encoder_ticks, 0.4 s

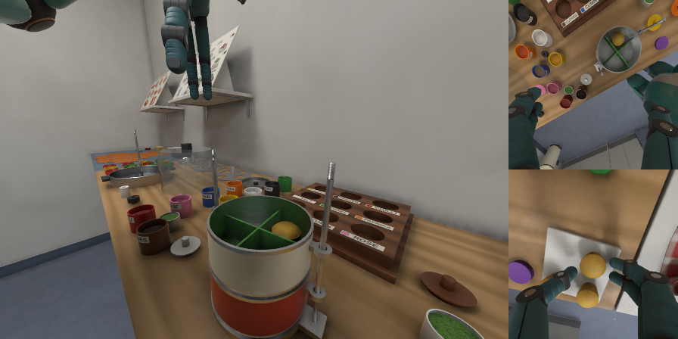R joints 59 91 -93 32 133 -78 23, 287 -774 41, -3 6 -100, 26 -96 -7, 46, tips 0 -32 146, 12 31 147, -12 31 147. L joints 81 96 -37 127 -58 107 -66, 290 307 286, -1 1 -100, -57 -82 0, 126, tips 0 82 142, 12 -81 143, -12 -81 142. Torso joints 482. Base. Head 46 14. Camera 173 67 228, 68 70 -25, 72 -70 0
2723,3079,992,2412,3566,1165,2310,46,0,-32,146,12,31,147,-12,31,147,2971,3138,1631,3490,1385,3269,1301,126,0,82,142,12,-81,143,-12,-81,142,482,0,0,2048,2570,2210

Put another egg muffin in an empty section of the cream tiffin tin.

2716,3076,994,2411,3569,1171,2310,43,0,-29,146,12,28,147,-12,28,147,2971,3138,1631,3490,1385,3269,1301,126,0,83,142,12,-81,143,-12,-81,143,482,0,0,2048,2568,2210
